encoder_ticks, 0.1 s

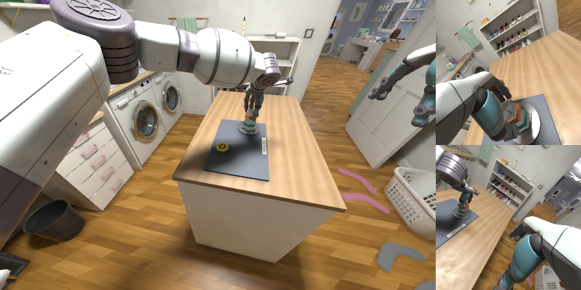R joints 95 65 -27 119 -109 102 -142, 647 -377 305, 0 0 -100, 100 0 0, 119, tips 21 -14 152, 30 130 154, 6 130 155. L joints 138 13 -113 78 72 -70 87, 912 -49 112, 0 0 -100, -96 -29 0, 65, tips 21 -15 153, 34 -100 154, 9 -101 154. Torso joints 373. Camera 238 13 470, 74 12 -66, 16 -99 0
3124,2792,1744,3403,810,3205,434,119,21,-14,152,30,130,154,6,130,155,3614,2197,764,2930,2863,1252,3042,65,21,-15,153,34,-100,154,9,-101,154,373

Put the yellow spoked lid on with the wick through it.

3124,2792,1745,3403,810,3205,435,119,21,-14,152,30,130,154,6,130,155,3620,2198,770,2930,2868,1246,3036,65,21,-15,153,34,-100,154,9,-101,154,373
